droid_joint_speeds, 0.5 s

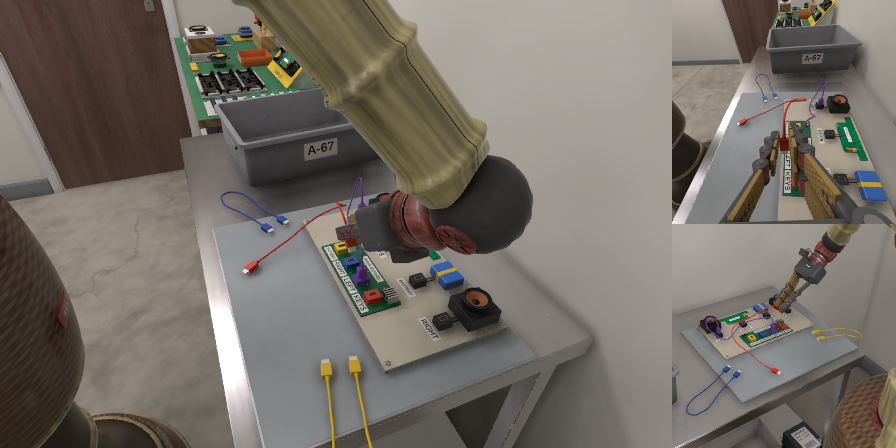R joints 28 48 20 69 42 79 36, 636 -112 148, -7 78 -63, 100 7 -1, 14. Torso joints 243. Camera 442 -543 507, 29 75 -59, 93 -36 0

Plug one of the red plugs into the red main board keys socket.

[0.10, 0.42, -0.07, -0.34, 0.14, 0.19, -0.04, 1.00, 0.000]
